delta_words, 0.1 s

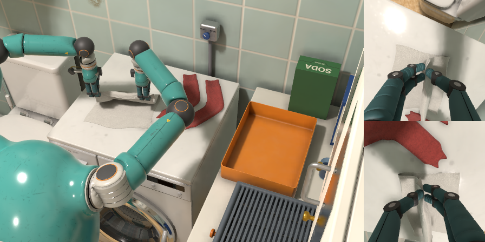R -172 1249 1326, 2 100 7, -19 7 -98, 0, tips 0 -10 146, 12 4 148, -12 5 147. L -370 1245 1347, 1 100 7, 9 -7 99, 0, tips 0 11 146, 12 -6 147, -12 -4 147. Base. Camera 2181, -2 72 69, 100 3 0

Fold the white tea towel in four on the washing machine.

R away 1t500531480i500473484m500475486 L away 1t500468480i500525485m500527484 B500500500
